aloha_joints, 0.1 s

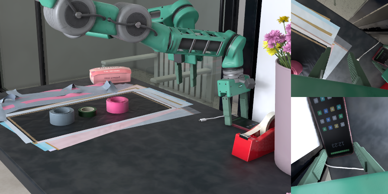R joints -33 29 36 16 18 -95 109, 536 67 9, 12 -12 -98, -71 -71 0, 74. L joints -14 -50 79 73 130 123 25, 373 177 95, 8 11 -99, 82 -58 0, 46. Torso joints 278. Base. Camera 319 -1252 502, -6 95 -30, 100 6 0
[-0.237, -0.867, 1.378, 1.269, 2.270, 2.144, 0.429, 0.45, -0.581, 0.502, 0.631, 0.277, 0.322, -1.650, 1.894, 0.71, 0.278, 0.000, 0.000, 0.000]

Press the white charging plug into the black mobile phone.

[-0.236, -0.868, 1.378, 1.269, 2.270, 2.144, 0.428, 0.45, -0.582, 0.506, 0.626, 0.276, 0.321, -1.646, 1.894, 0.61, 0.278, 0.000, 0.000, 0.000]
